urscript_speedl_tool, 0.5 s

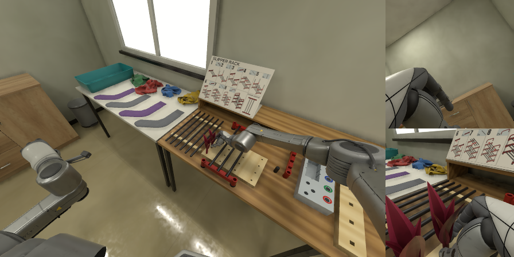R 120 650 558, -56 83 9, 14 -1 99, 2, tips 16 38 134, 17 65 135, 7 47 80, -11 43 72. L -554 449 350, -55 68 48, 63 72 -30, 14, tips 15 -29 134, 17 -72 135, 7 -47 80, -11 -44 71. Base. Camera 710, 0 69 73, 100 0 0

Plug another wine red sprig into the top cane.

speedl(in_tool([0.000, 0.000, 0.000, 0.00, 0.00, 0.00]), a=5) # right
rq_move(254) # right
set_thumb([0.002, 0.018, -0.007]) # right
set_index([0.005, -0.018, -0.006]) # right
set_middle([0.000, -0.001, -0.005]) # right
set_ring([0.000, -0.001, -0.006]) # right
speedl(in_tool([0.000, 0.000, 0.000, 0.00, 0.00, 0.00]), a=5) # left
rq_move(220) # left
set_thumb([0.000, 0.000, 0.000]) # left
set_index([0.000, 0.000, 0.000]) # left
set_middle([0.000, 0.000, 0.000]) # left
set_ring([0.000, 0.000, 0.000]) # left
set_base([0.000, 0.000, 0.000])
